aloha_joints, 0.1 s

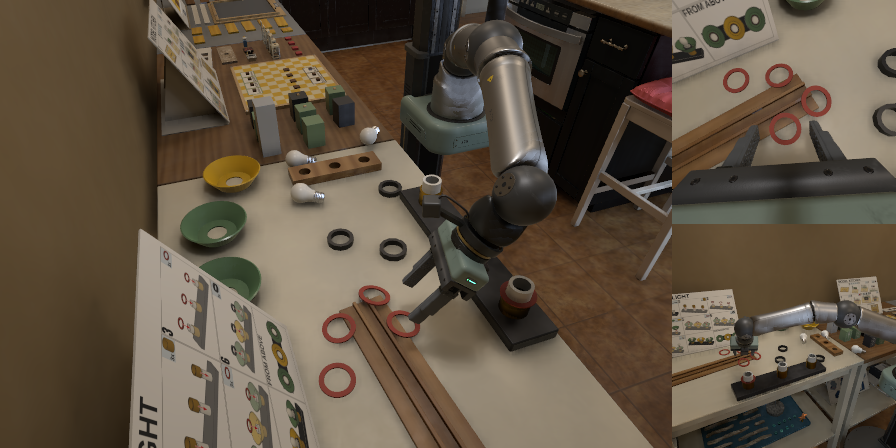R joints 25 64 1 41 -37 71 -85, 661 -426 890, -13 -55 -82, -95 30 -6, 65. Torso joints 454. Base. Camera 1051 -658 1424, -73 21 -65, 30 95 -3
[0.445, 1.124, 0.024, 0.718, -0.650, 1.234, -1.482, 0.59, 0.454, 0.000, 0.000, 0.000]

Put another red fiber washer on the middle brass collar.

[0.442, 1.148, 0.020, 0.670, -0.642, 1.273, -1.469, 0.59, 0.454, 0.000, 0.000, 0.000]
